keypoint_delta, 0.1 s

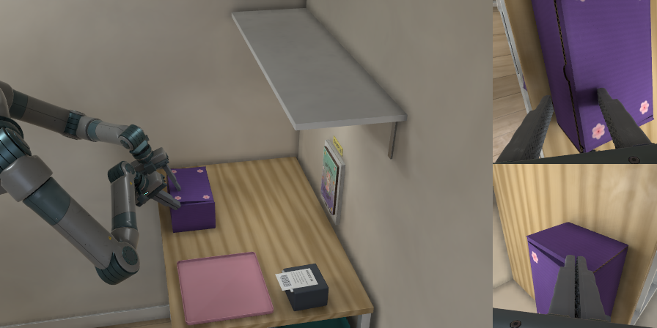R -246 1211 1755, 59 71 38, -76 65 -4, 2. L -279 1217 1848, 42 90 7, 89 -43 16, 62. Base. Camera 2200, 0 51 86, 100 0 0

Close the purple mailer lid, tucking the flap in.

R501502501503499499496504498 L500513501495502499503498500 B500500500
